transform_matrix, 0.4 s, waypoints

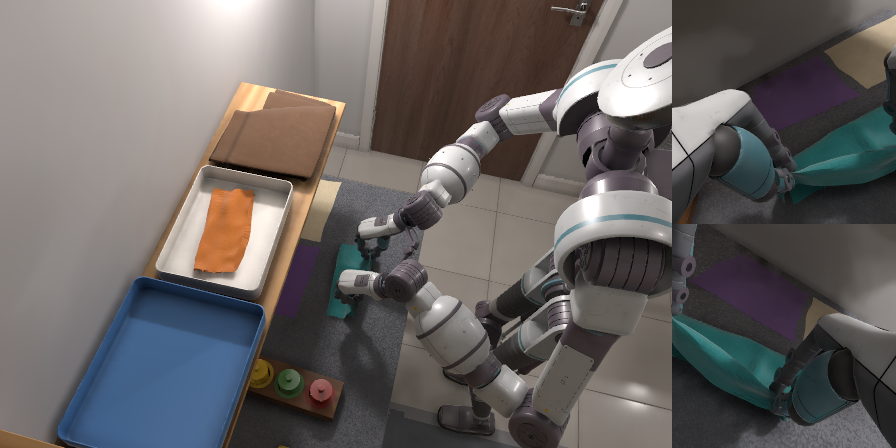R 484 -49 52, 2 6 -100, 100 -5 2, 0, tips 23 46 154, 33 64 154, 6 63 155. L 498 121 85, 5 -12 -99, -100 -3 -4, 0, tips 19 -48 153, 29 -63 155, 5 -62 154. Base. Camera 420 898 1522, 10 -57 -82, -97 -23 4
right matrix: 0.045 0.999 0.025 0.484 0.997 -0.046 0.061 -0.049 0.062 0.022 -0.998 0.052; gripper: 0.000; thumb: 0.023 0.046 0.154; index: 0.033 0.064 0.154; middle: 0.006 0.063 0.155
left matrix: 0.026 -0.999 0.047 0.498 -0.992 -0.031 -0.118 0.121 0.120 -0.043 -0.992 0.085; gripper: 0.000; thumb: 0.019 -0.048 0.153; index: 0.029 -0.063 0.155; middle: 0.005 -0.062 0.154
base: 0.000 0.000 0.000

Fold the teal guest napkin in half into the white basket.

right matrix: 0.060 0.998 0.012 0.493 0.998 -0.060 0.033 -0.057 0.033 0.010 -0.999 0.083; thumb: 0.026 0.080 0.139; index: 0.029 0.045 0.146; middle: 0.007 0.051 0.148
left matrix: 0.008 -0.998 0.058 0.502 -0.995 -0.014 -0.099 0.120 0.100 -0.057 -0.993 0.098; thumb: 0.025 -0.080 0.140; index: 0.029 -0.041 0.145; middle: 0.007 -0.052 0.149
